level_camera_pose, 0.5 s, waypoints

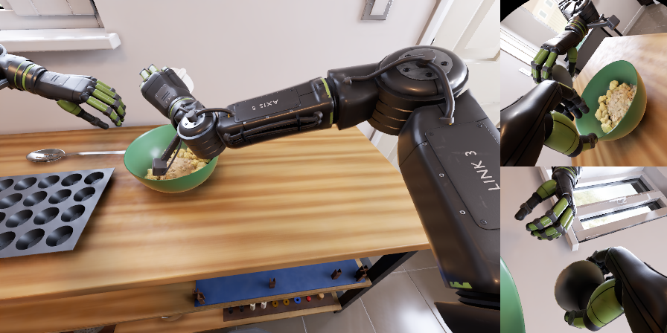R -192 215 464, -17 45 88, -72 -66 20, 73, tips 16 7 124, 21 93 125, 3 95 125, -13 94 121, -28 88 109. L -343 264 439, 36 91 21, -93 34 13, 33, tips 15 -23 125, 21 -71 125, 4 -70 125, -13 -71 122, -28 -73 109. Base. Head -7 43. Camera 436, 0 68 73, 100 0 0
R452554366483545588428434520073t500500500i500500500m500500500r500500500l500500500 L414566360536591521407534513033t500500500i500500500m500500500r500500500l500500500 B500500500 E500500

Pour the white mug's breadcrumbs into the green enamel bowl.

R453556370477570568435437542058t500533495i500481500m501489500r501495500l500501500 L414566360536591521407534513032t500500499m500500501
